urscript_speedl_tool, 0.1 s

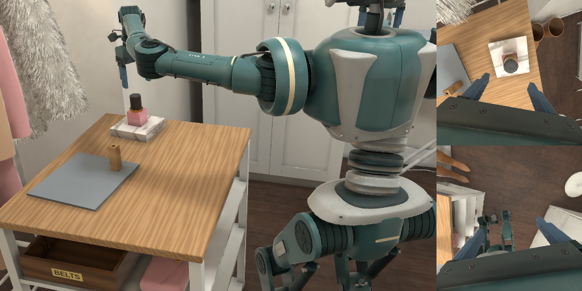R 498 348 1346, 0 100 0, 97 0 24, 110. L -270 507 1339, 0 100 1, 70 0 71, 82. Base. Camera 700, 0 49 87, 100 0 0

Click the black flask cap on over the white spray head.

speedl(in_tool([0.000, 0.000, 0.000, 0.00, 0.00, 0.00]), a=5) # right
rq_move(0) # right
speedl(in_tool([-0.093, 0.005, -0.048, 0.01, 0.03, 0.01]), a=5) # left
rq_move(17) # left
set_base([0.000, 0.000, 0.00])
